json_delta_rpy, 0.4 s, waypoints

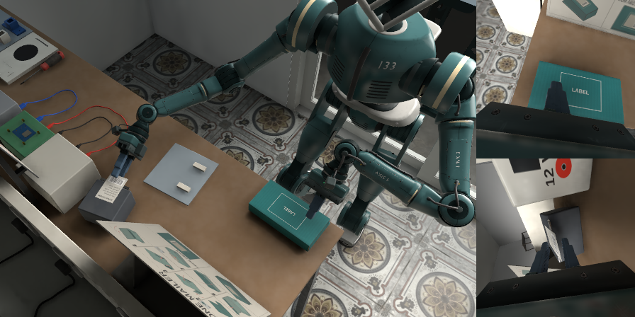R 699 -450 79, 91 25 -32, -30 -9 -95, 26. L 448 84 77, 67 -1 -75, -2 -100 0, 0. Base. Camera 1018 303 1193, -44 -37 -82, -63 78 -2

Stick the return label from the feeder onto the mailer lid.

{"right": {"position": {"x": 1.0, "y": 0.5, "z": 0.5}, "rotation": {"roll": -0.1, "pitch": 0.1, "yaw": -0.1}, "grip": 0.00}, "left": {"position": {"x": 0.0, "y": -0.3, "z": 0.0}}, "base": {"forward": -0.1, "left": 0.1, "turn_left": 0.0}}
